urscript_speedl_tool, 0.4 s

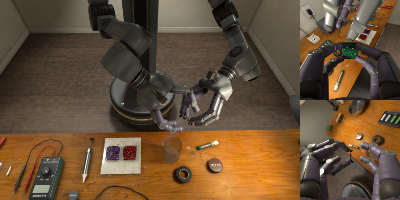R 111 490 339, 72 67 -18, -64 53 -56, 59, tips 22 -39 175, 22 39 176, -22 39 176, -22 -39 176. L 149 542 373, -64 53 -56, -56 18 81, 31, tips 22 24 175, 22 -27 175, -22 -26 174, -22 27 175. Camera 1473, 1 77 64, 100 -1 0

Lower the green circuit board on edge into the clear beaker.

speedl(in_tool([-0.013, 0.000, 0.042, 0.00, 0.00, 0.00]), a=5) # right
rq_move(154) # right
set_thumb([0.000, 0.000, 0.000]) # right
set_index([0.000, 0.000, 0.000]) # right
set_middle([0.000, 0.000, 0.000]) # right
set_ring([0.000, 0.000, 0.000]) # right
speedl(in_tool([0.000, 0.000, 0.000, 0.00, 0.00, 0.00]), a=5) # left
rq_move(227) # left
set_thumb([0.000, 0.000, 0.000]) # left
set_index([0.000, 0.000, 0.000]) # left
set_middle([0.000, 0.000, 0.000]) # left
set_ring([0.000, 0.000, 0.000]) # left
